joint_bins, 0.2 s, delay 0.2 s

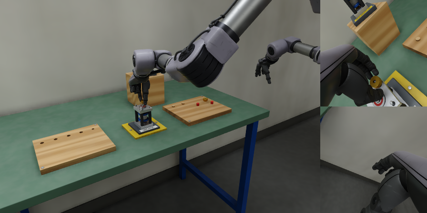R joints 20 0 75 163 56 -172, 612 -203 945, 4 -22 -98, 99 -12 7, 96, tips 15 -12 123, 26 105 124, 5 106 125, -16 106 122, -40 102 103. L joints -6 43 92 42 -49 2, 455 519 971, -1 -1 -100, -100 -1 1, 29, tips 15 -25 124, 22 -69 126, 5 -69 126, -12 -41 59, -27 -38 54. Torso joints 644. Base. Camera -517 721 1365, 88 -25 -40, -28 -96 -3

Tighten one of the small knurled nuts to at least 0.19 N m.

128 128 128 128 128 128 255 128 128 128 128 128 128 128 128 128 128 128 128 128 128 128 147 102 117 67 83 206 77 128 128 128 128 128 128 128 128 128 128 128 129 128 128 129 128 128 128 128
